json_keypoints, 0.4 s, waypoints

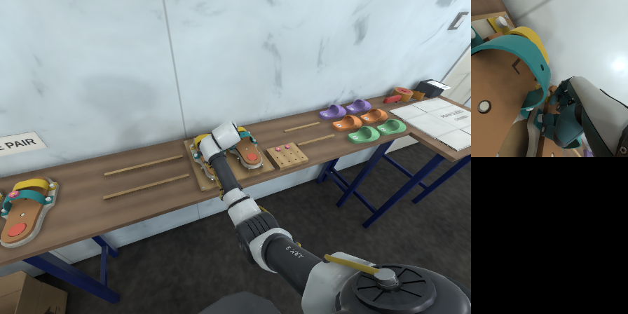R 661 -365 37, 10 -48 -87, 98 -8 16, 7, tips 16 32 105, 18 65 108, 6 44 74, -10 40 66, -21 39 59. Base. Head -30 40. Camera 108 -42 583, 60 -38 -70, -49 -87 5
{"arm": {"points": [648.6, -307.1, 141.0, 647.9, -364.1, 34.6, 674.1, -366.3, 38.9], "thumb": [16.4, 32.5, 105.1], "index": [17.8, 64.8, 108.1], "middle": [6.2, 43.6, 74.2], "ring": [-9.8, 40.3, 65.8], "little": [-21.4, 38.9, 59.3]}, "base": [0.0, 0.0, 0.000], "head": [-0.518, 0.698]}

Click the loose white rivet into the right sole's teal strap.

{"arm": {"points": [647.1, -303.6, 151.5, 639.5, -360.1, 44.1, 677.5, -363.3, 50.0], "thumb": [24.3, 20.1, 112.9], "index": [17.9, 65.2, 108.2], "middle": [6.2, 43.0, 73.9], "ring": [-9.8, 40.3, 65.5], "little": [-21.2, 38.9, 59.4]}, "head": [-0.515, 0.699]}
